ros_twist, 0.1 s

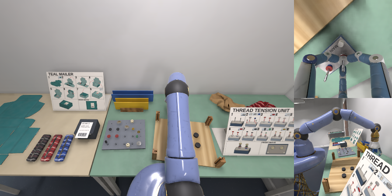R 598 -273 60, -2 0 -100, 100 -2 -2, 23, tips 0 -19 132, 18 9 133, -17 9 133. Base. Camera 18 125 788, 69 -22 -69, -31 -95 0

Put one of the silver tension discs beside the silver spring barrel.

twist: {linear: {x: 0.003, y: 0.000, z: -0.020}, angular: {x: 0.00, y: 0.00, z: 0.00}}
gripper: {position: 0.008}
thumb: {thumb_x: 0.000, thumb_y: -0.014, thumb_z: 0.002}
index: {index_x: 0.027, index_y: 0.011, index_z: 0.011}
middle: {middle_x: -0.017, middle_y: 0.004, middle_z: 0.007}
cmd_vel: {linear: {x: 0.000, y: 0.000}, angular: {z: 0.00}}
